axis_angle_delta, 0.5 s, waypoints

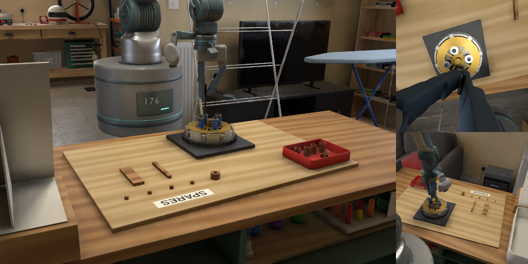R 467 28 161, 2 -1 -100, -52 -85 0, 4. Base. Camera 1462 -563 431, -82 47 -32, 49 87 1

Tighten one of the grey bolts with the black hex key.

position: -0.5 -0.3 -0.1; rotation: 0.01 0.00 -1.00 39.4; gripper: 0.0
base: 0.0 0.0 0.0
